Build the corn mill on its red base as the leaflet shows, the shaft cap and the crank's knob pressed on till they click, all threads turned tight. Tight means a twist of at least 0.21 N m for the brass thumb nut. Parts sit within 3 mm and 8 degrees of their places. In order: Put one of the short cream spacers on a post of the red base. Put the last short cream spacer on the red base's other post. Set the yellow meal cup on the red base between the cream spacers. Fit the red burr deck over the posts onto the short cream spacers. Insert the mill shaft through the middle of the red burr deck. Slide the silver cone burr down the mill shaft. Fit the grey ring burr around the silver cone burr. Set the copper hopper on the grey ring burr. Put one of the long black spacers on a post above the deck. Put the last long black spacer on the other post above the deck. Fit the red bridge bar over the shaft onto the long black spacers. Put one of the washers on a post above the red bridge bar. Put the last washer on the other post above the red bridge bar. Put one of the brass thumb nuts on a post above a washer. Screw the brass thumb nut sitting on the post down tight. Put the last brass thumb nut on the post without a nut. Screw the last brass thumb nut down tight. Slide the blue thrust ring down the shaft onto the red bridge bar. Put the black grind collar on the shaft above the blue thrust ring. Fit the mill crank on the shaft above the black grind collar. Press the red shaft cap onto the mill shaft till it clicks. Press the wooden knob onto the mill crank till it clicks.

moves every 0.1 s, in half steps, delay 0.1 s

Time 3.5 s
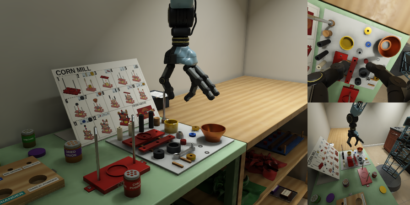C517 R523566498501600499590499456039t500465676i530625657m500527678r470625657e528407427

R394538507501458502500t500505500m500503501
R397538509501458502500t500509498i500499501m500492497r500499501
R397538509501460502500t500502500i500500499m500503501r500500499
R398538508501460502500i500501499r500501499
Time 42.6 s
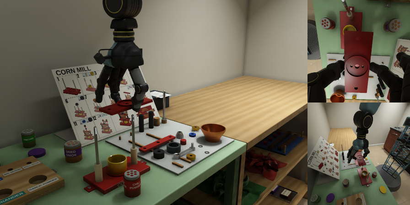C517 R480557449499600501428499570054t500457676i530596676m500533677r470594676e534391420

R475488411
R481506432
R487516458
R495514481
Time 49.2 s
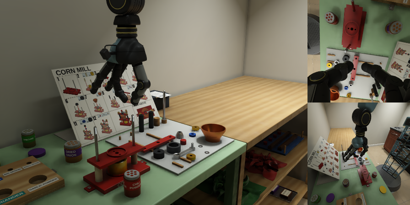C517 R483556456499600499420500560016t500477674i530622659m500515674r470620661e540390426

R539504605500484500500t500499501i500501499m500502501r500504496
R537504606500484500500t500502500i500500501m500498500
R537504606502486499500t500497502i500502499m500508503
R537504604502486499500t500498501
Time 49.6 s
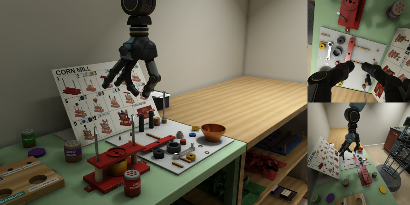C517 R491556478499600499414500551017t500477675i530623658m500518676r470619662e549395438

R538502603502486499500
R539502605500484500500
R537502606500484500500
R537504606501484502500
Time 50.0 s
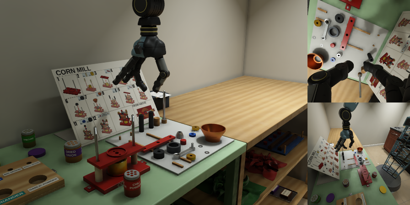C517 R498557499500600499409500542023t500476676i530624658m500522678r470619662e557402448

R537504604503486501500
R538504603502486499500
R534504598502486499500
R532508591502488499500
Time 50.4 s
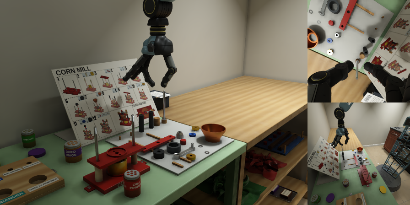C517 R506557520500600499405500532024t500476676i530624658m500522678r470619662e565411457

R525516567503490501500
R516524543
R507518519
R500508504502498499500
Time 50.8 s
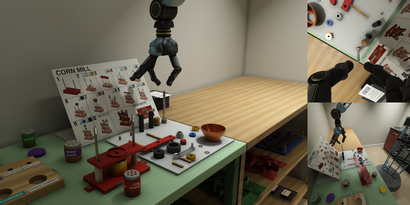C517 R511560534500600499403500525024t500476676i530624658m500522678r470619662e569421463

hold
R499498498
hold
R502512499
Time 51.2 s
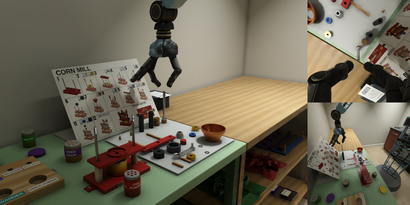C517 R511561535500600500403500524024t500476676i530624658m500522678r470619662e569422463

R501534497e502526510
R501550497
R500552500
R500536500
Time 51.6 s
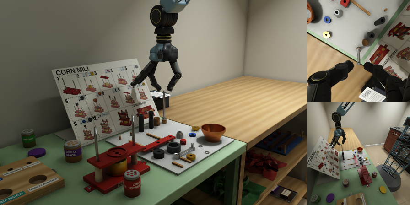C517 R512567535500600500403500524024t500476676i530624658m500522678r470619662e569426464

R499520498
hold
hold
hold
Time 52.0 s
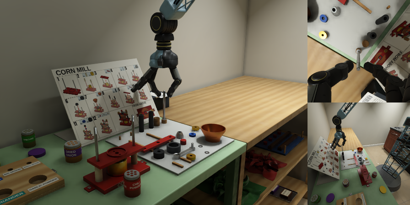C517 R511572535500600500403500524024t500476676i530624658m500522678r470619662e568430465

Rt500503500m500496500
Rt500505500m500495500
Rt500505500m500495500
Rt500505500m500495500
Rt500505500m500495500
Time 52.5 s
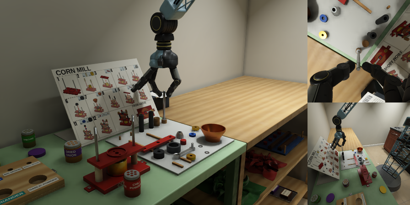C517 R511572535500600500403500524015t500480676i530624658m500517678r470619662e568429465

Rt500505500m500495500
Rt500505500m500495500
Rt500502500m500498500
Rt500504498i500499500m500492496r500504496
Rt500509495i500496503m500484492r500501500
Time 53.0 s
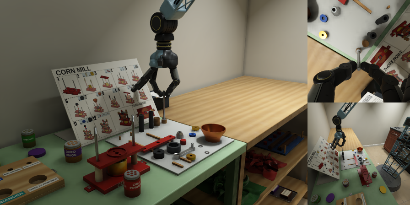C517 R511572535500600500403500524006t500484676i530624658m500513679r470619662e568429465

Rt500514493i500493506m500478489r500497503
Ri500493505m500480490r500494505
R499488498i500495504r500492506
R499470498t500513495i500495503m500480491r500493505
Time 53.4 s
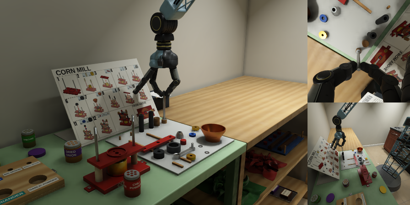C517 R511572535500600500403500524003t500485675i530614666m500512677r470617664e568429465

R497446491i500494504r500495503
R493428477
R484424451i500494504m500479490r500502499
R474436424
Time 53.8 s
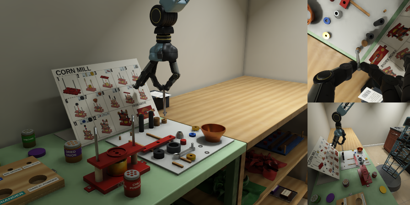C517 R511563533500600501403500524003t500486675i530608670m500512678r470604673e569422463

R465450406
R464462398
R463466396i500500499r500501499
R465468394
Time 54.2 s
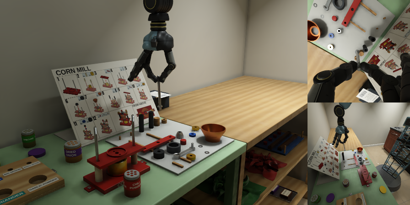C517 R505552516500600501403500524003t500486675i530603673m500512678r470607671e565406454

R463466394i500499500e481444454
R463468394i500495502
R463468396i500494503
R463468394
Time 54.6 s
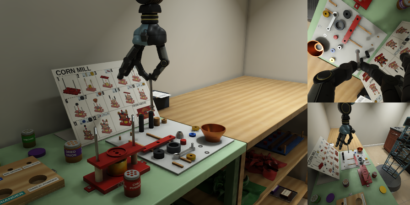C517 R497546495500600501403500524003t500486675i530601673m500512678r470603674e561394445

R463466396i500496502
R463468396
R463468396
R463468394
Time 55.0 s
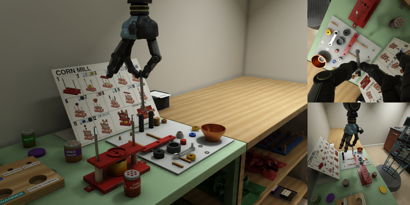C517 R490539474500600501403500524003t500486675i530596676m500512678r470603674e555384433

R463472394
R462480392
R463500394
R464522398
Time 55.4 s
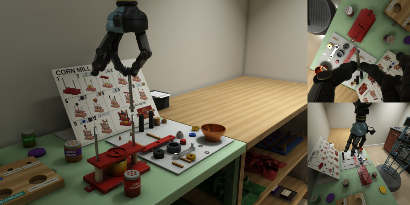C517 R482534453500600501403500524003t500486675i530595676m500512678r470603674e550377421

R469548411e453520477
R473568429e449536489
R483574453498500501500e452542497
R492564473
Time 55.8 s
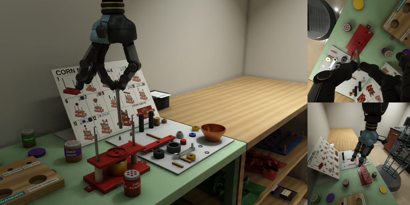C517 R476542435500600501403500524003t500486675i530595676m500512678r470603674e541380415

R498542488
hold
hold
hold
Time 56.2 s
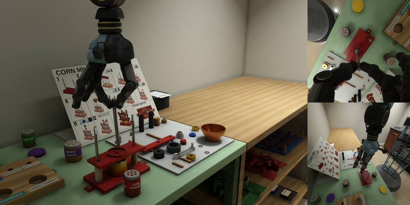C517 R475552431500600500403500524003t500486675i530595676m500512678r470603674e535386415

hold
R501512502500500504500
R503524501501500508500
R503528501501500508500
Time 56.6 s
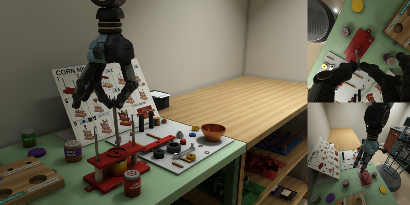C517 R474552431499600500403499524003t500486675i530595676m500512678r470603674e535386415

R500520500500500506500
R500514500
R502512499
hold
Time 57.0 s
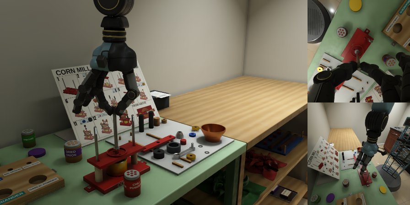C517 R475557431495600500403495524003t500486675i530595676m500512678r470603674e534388417

R500502500
hold
hold
hold
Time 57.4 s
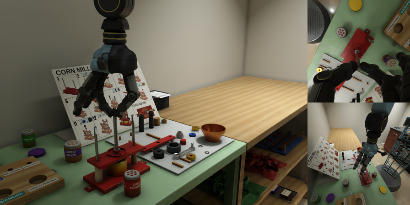C517 R475558431495600500403495524003t500486675i530595676m500512678r470603674e534388417

R500506500
R499512498
R500512500
R500504500
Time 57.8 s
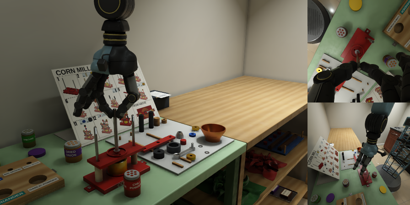C517 R475559431495600500403495524003t500486675i530595676m500512678r470603674e533389417

hold
hold
hold
Rt500506498m500489496r500503498
Rt500499500m500499500r500501500
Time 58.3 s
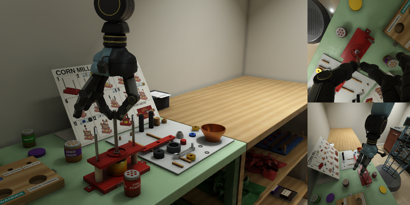C517 R475560431495600500403495524003t500486675i530595676m500512678r470603674e533390417

Rm500501500
hold
Rt500500499m500500499r500500501
Rt500499500i500502499m500501500
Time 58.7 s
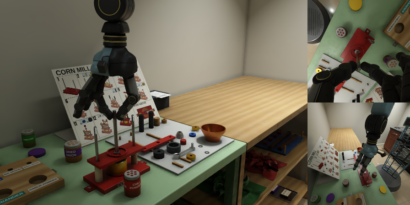C517 R475560431495600500403495524007t500484676i530595676m500514678r470603673e533390417

Rt500495500i500505497m500505500r500504498
Rt500489500i500516491m500510500r500509494
Rt500488500i500517490m500511500r500515490
Rt500488500i500516490m500511500r500510493
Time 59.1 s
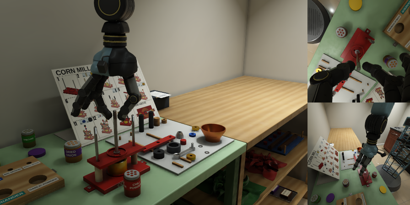C517 R475560431495600500403495524020t500477675i530605671m500521678r470609670e533390417

Rt500493500i500513490r500507495
Ri500511492r500505496
Rr500505496
Ri500504497r500505496
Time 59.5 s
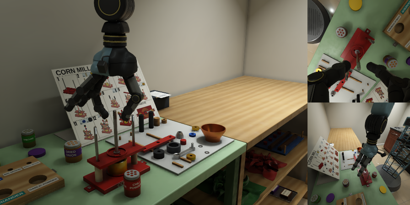C517 R475560431495600500403495524037t500469676i530622659m500529678r470618663e533390417

Rr500505495
Rr500505496
R500488500r500505496
R500466500
R505452509r500503497
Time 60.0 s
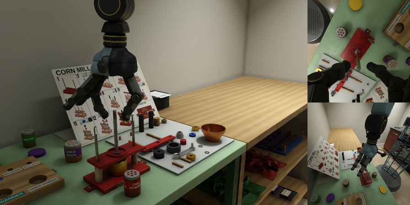C517 R475559431495600500403495524038t500469676i530625657m500529678r470622659e533389417

R515452518500504500500r500501499
R528474534499506498500
R540504551499510498500
R552530566499512498500
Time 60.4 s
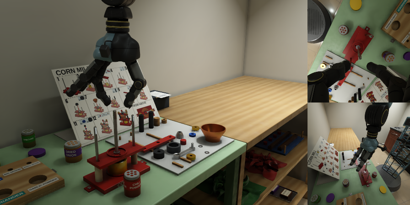C517 R477551435495600500404495526038t500469676i530625657m500529678r470625656e539383417

R558540575499514498500
R562544579499514498500
R562544581499514498500
R563546579499514498500
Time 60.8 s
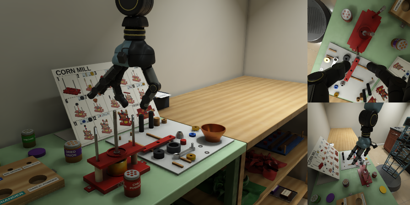C517 R488558449496600500406497535038t500469676i530625657m500529678r470625657e543388426

R561546578501514497500
R561546578501514497500
R561544578502514499500
R563544579500514500500e536540557
